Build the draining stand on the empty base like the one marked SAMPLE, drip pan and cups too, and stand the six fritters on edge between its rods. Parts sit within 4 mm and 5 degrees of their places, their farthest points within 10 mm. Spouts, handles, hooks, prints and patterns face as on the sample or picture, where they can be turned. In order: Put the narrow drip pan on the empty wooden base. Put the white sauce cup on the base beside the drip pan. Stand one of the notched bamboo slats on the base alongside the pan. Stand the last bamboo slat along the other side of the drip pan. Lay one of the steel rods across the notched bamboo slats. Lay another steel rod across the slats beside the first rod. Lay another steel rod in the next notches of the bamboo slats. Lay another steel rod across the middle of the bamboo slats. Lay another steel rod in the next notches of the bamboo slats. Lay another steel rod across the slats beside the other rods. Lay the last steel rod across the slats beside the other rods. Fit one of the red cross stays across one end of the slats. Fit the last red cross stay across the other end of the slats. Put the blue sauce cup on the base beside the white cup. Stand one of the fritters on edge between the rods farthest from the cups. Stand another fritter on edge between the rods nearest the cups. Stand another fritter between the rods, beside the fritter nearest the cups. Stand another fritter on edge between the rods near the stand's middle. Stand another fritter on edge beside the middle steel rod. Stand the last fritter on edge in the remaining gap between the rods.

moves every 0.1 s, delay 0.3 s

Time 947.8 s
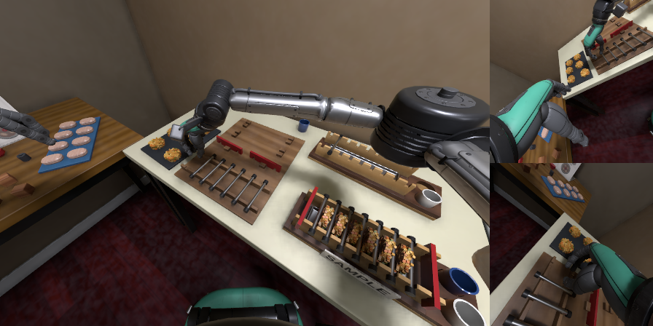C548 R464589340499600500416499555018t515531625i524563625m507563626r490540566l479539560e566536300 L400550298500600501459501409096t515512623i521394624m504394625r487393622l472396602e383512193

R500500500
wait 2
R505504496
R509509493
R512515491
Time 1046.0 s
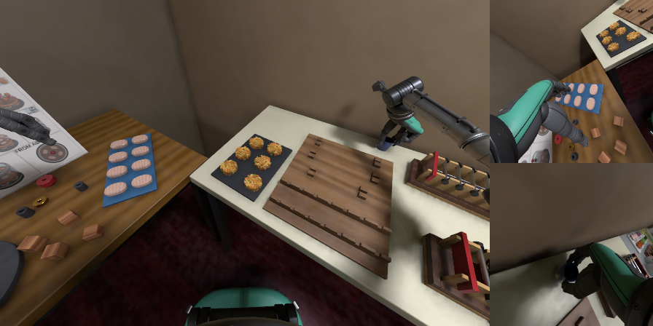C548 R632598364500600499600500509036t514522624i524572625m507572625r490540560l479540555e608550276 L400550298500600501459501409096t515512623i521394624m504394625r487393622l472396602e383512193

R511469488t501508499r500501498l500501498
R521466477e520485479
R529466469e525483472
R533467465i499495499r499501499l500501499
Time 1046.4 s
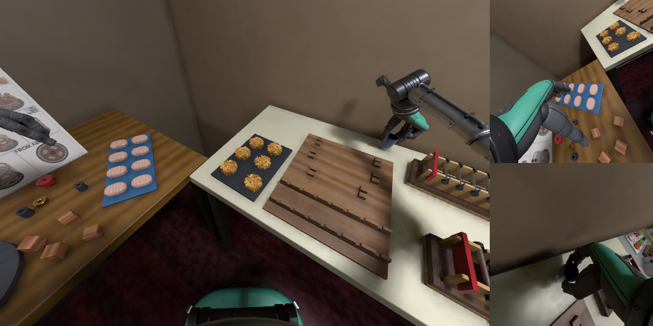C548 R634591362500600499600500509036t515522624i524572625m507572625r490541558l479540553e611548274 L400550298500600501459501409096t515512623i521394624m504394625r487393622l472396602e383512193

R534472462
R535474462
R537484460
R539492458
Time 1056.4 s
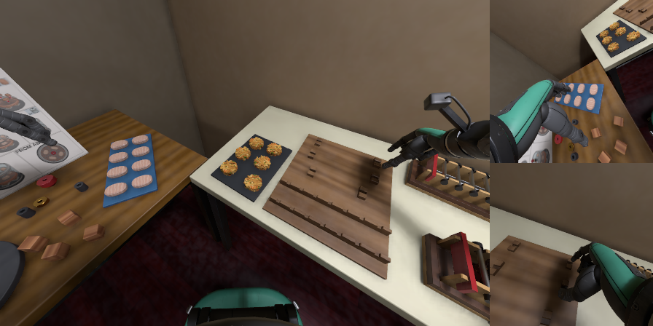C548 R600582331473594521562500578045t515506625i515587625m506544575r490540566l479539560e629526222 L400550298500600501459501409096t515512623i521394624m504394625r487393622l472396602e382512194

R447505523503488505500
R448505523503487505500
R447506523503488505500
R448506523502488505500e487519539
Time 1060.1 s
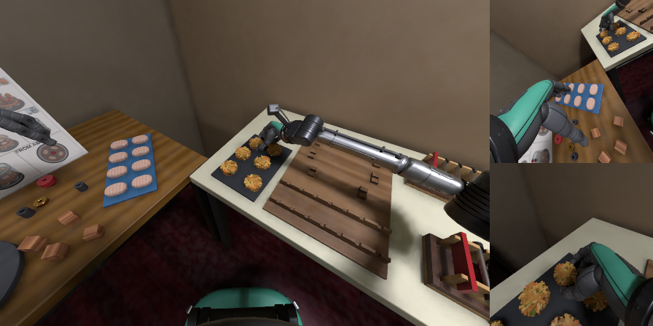C548 R515600366442580511518500598034t515513625i515579626m506544575r490540566l479539560e602558279 L400550298500600501459501409096t515512623i521394624m504394625r487393622l472396602e382512194

Rt500505499i500493499m500500497r500500497
Rt501507500m500500497r500500497l501500497
Rm500500497r500500497
Rm500500497l500501498
R500497500
R500488500t500506500i501494500m500500498r500501498l500501499
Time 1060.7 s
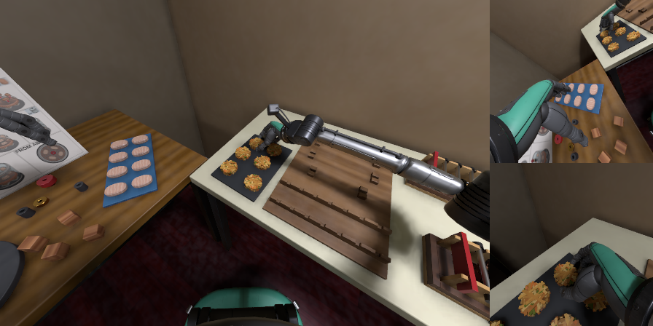C548 R515600366442581511518500598034t515512624i515577625m506544570r490540562l479539556e602558279 L400550298500600501459501409096t515512623i521394624m504394625r487393622l472396602e382512194

R502478499
R511471496499502497500
R524470492498503492500e514479496
R537476488497504487500e518476491
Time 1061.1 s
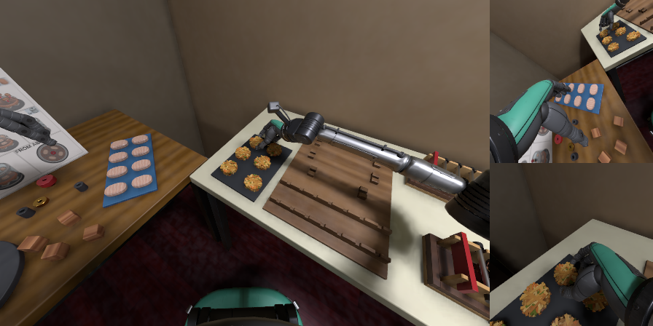C548 R515598366442581511518500598034t515512625i515577625m506544567r490541560l479540554e602558279 L400550298500600501459501409096t515512623i521394624m504394625r487393622l472396602e382512193

R546484485496505484500
R551489483495506483500
R552491483495506482500
R552490484495506482500
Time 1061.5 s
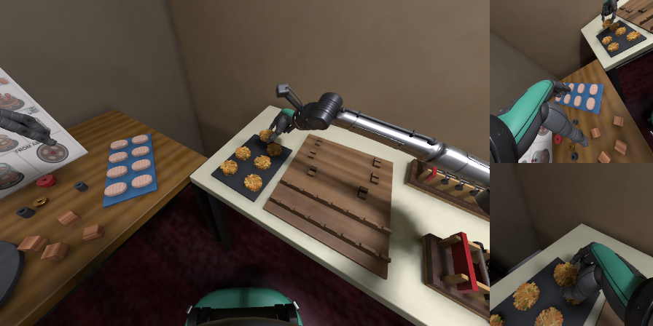C548 R526588363452587511522500598034t515512625i515577625m506544567r490541559l479540554e607551277 L400550298500600501459501409096t515512623i521394624m504394625r487393622l472396602e383512194

R552491484494506482500
R552490484493506483500
R552491484493506483500
R552490484493506482500e510486487
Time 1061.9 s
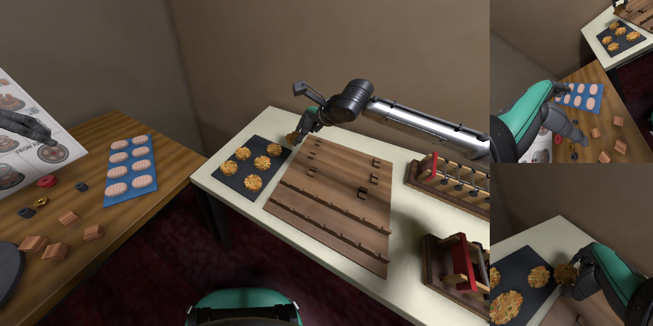C548 R550584355478597508531500595033t515512625i515577625m506544567r490541559l479540554e616544269 L400551298500600501459501409096t515512623i521394624m504394625r487393622l472396602e382512194

R552491484493506482500
R552491484492506483500
R552492484492506483500
R552491485492506483500
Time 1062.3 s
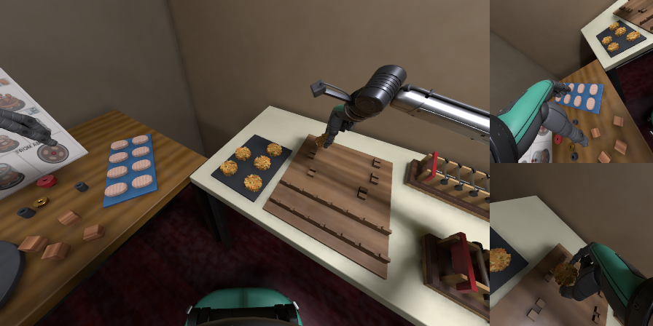C548 R569581350499600501538500593033t515512625i515577625m506544567r490541559l479540554e619540265 L400550298500600501459501409096t515512623i521394624m504394625r487393622l472396602e382512194

R552491485491506483500
R552492485491506484500
R552492485491506484500
R552493485491506484500
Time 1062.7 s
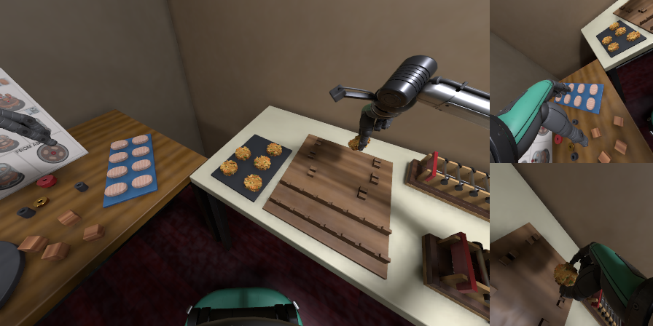C548 R593576342523596487546500589033t515512625i515577625m506544567r490541559l479540554e623537258 L400550298500600501459501409096t515512623i521394624m504394625r487393622l472396602e382512194

R552494485490506484500
R552495484490506484500
R552496484490506484500
R552497485489506485500
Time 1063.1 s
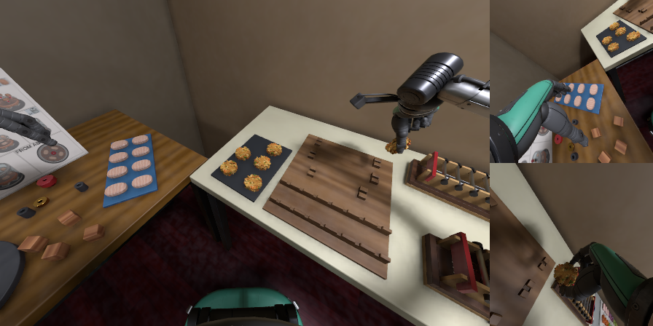C548 R612574336540588475552501585033t515512625i515577625m506544567r490541559l479540554e624536255 L400550298500600501459501409096t515512623i521394624m504394625r487393622l472396602e382512194

R553499485489506485500
R552503486490505485500
R546509487491505487500
R530516491494503491500
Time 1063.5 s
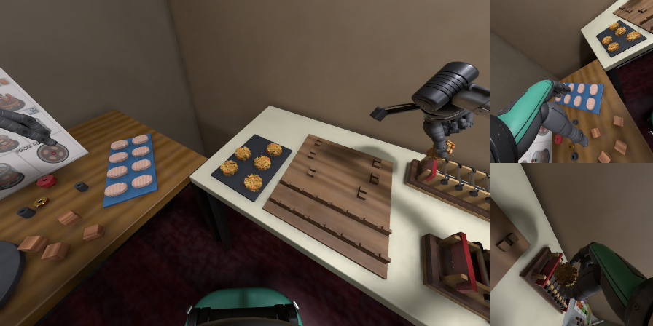C548 R636572329555572457560501580033t515512625i515577625m506544567r490541559l479540554e626536250 L400550298500600501459501409096t515512623i521394624m504394625r487393622l472396602e382512194

R513520496497501496500
R502515500
hold
hold
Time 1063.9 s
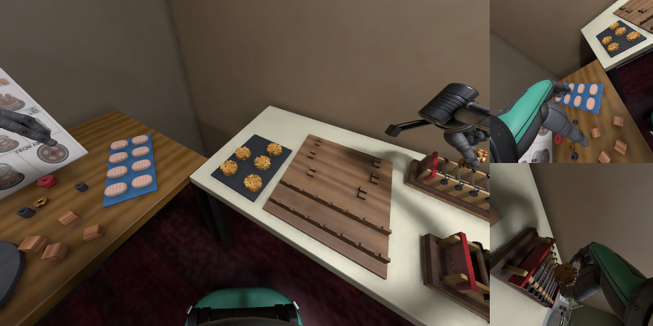C548 R649576324561560449564500577033t515512625i515577625m506544567r490541559l479540554e626537249 L400550298500600501459501409096t515512623i521394624m504394625r487393622l472396602e382512194

hold
hold
R499502500499500498500t499506499m500500499r499501499l500501499e499498504
R498504501498501497500
R497505501497501496500
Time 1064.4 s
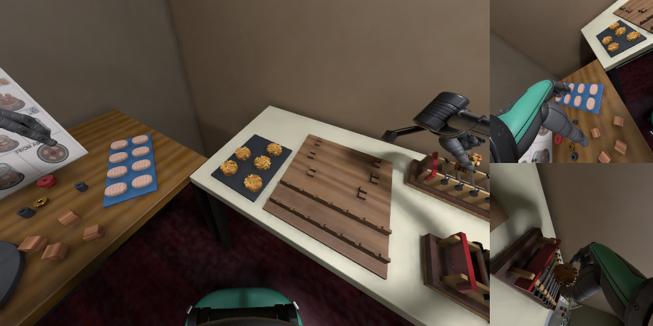C548 R649578325562560449564500577033t515512625i515577625m506544567r490541559l479540554e626537249 L400550298500600501459501409096t515512623i521394624m504394625r487393622l472396602e382512194

R497507501496500496500
R498508501496500496500
R499509501497500497500
R499510500
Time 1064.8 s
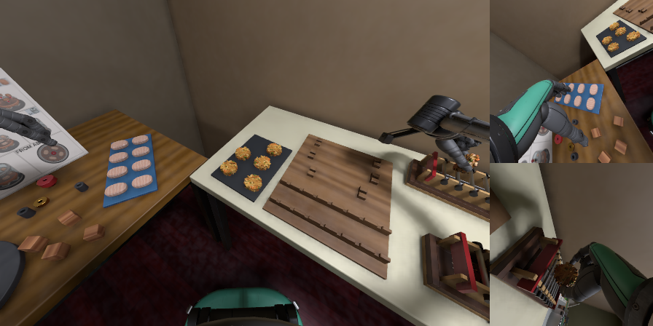C548 R649579325563556447565500576033t514513624i515577625m506544566r490542558l478541553e626537251 L400550298500600501459501409096t515512623i521394624m504394625r487393622l472396602e382512194

R499511500
R500512500
R500511500
hold
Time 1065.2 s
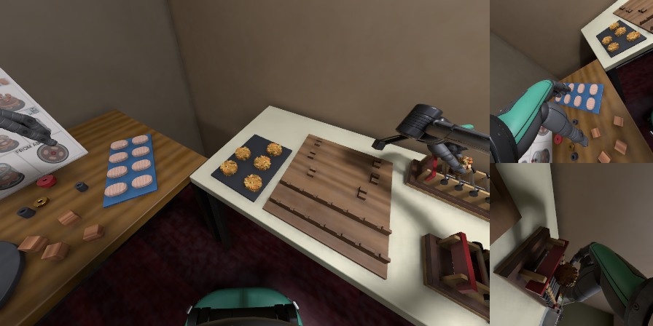C548 R648584325566551445564500577033t514513624i515577625m506544566r490542558l478541553e625539253 L400550298500600501459501409096t515512623i521394624m504394625r487393622l472396602e382512194

hold
R500500500
hold
hold
